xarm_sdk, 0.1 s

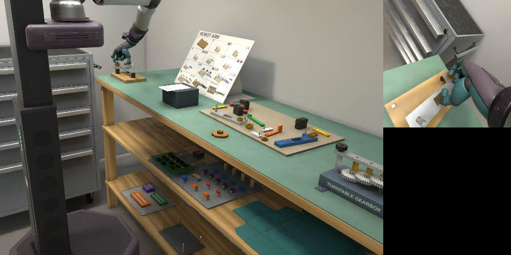R 435 465 920, 0 1 -100, -51 86 1, 23, tips 17 21 107, 16 74 108, 6 44 74, -10 40 66, -22 39 60. Base. Camera -313 -1316 1301, 53 77 -36, 83 -55 4
arm.set_servo_cartesian([435.2, 465.4, 920.0, 179.3, 0.1, -149.7])
arm.set_gripper_position(203)
arm.move_thumb(16.9, 21.1, 106.6)
arm.move_index(16.2, 74.5, 108.2)
arm.move_middle(6.4, 43.7, 74.1)
arm.move_ring(-9.8, 39.9, 66.1)
arm.move_little(-21.6, 39.2, 59.5)
base.move(0.0, 0.0, 0.0)

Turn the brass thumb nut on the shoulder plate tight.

arm.set_servo_cartesian([425.1, 480.7, 914.0, 180.0, -0.1, -149.2])
arm.set_gripper_position(192)
arm.move_thumb(17.1, 21.3, 107.0)
arm.move_index(15.8, 71.2, 109.5)
arm.move_middle(6.4, 43.7, 74.2)
arm.move_ring(-9.8, 39.8, 66.1)
arm.move_little(-21.4, 39.3, 59.5)
